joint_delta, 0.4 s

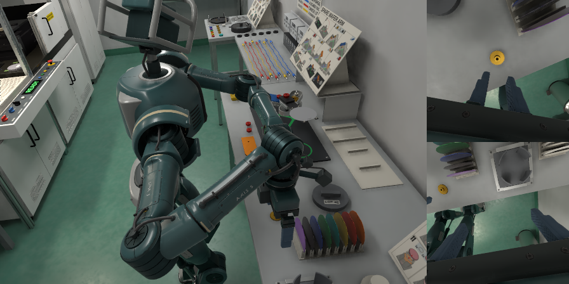R joints 100 99 -75 120 102 -111 24, 284 -445 263, 1 0 -100, -1 -100 0, 110. L joints 82 -23 -89 66 -97 90 -132, 346 -215 113, -2 -2 -100, -65 -76 2, 29. Torso joints 440. Base. Camera 137 -890 837, 4 80 -60, 99 -11 -9

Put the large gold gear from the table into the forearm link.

R500502500500500501498500 L500499499500500500501500 B500500488
